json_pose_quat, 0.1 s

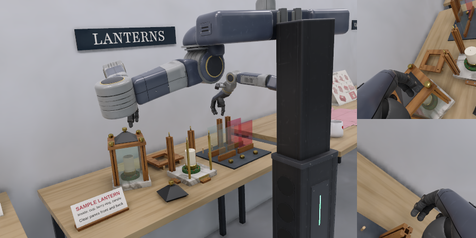R 667 -269 215, 0 0 -100, 99 15 0, 38, tips 15 20 125, 24 73 125, 6 73 125, -10 40 66, -21 39 59. L 412 340 326, 0 -1 -100, -85 52 0, 62, tips 15 -8 125, 24 -85 125, 6 -85 126, -10 -40 66, -21 -39 60. Base. Camera -669 716 591, 86 -46 -23, -49 -87 -8
{"right": {"position": [0.667, -0.269, 0.215], "rotation": [0.002, -0.654, -0.757, 0.000], "gripper": 0.038, "thumb": [0.015, 0.020, 0.125], "index": [0.024, 0.073, 0.125], "middle": [0.006, 0.073, 0.125], "ring": [-0.010, 0.040, 0.066], "little": [-0.021, 0.039, 0.059]}, "left": {"position": [0.412, 0.340, 0.326], "rotation": [0.003, 0.489, -0.872, 0.003], "gripper": 0.062, "thumb": [0.015, -0.008, 0.125], "index": [0.024, -0.085, 0.125], "middle": [0.006, -0.085, 0.126], "ring": [-0.010, -0.040, 0.066], "little": [-0.021, -0.039, 0.060]}, "base": [0.000, 0.000, 0.000]}

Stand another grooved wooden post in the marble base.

{"right": {"position": [0.667, -0.270, 0.211], "rotation": [0.001, -0.654, -0.756, 0.000], "index": [0.023, 0.074, 0.125], "middle": [0.006, 0.074, 0.125], "ring": [-0.010, 0.041, 0.066]}, "left": {"position": [0.411, 0.340, 0.326], "thumb": [0.015, -0.007, 0.125], "little": [-0.021, -0.039, 0.059]}}
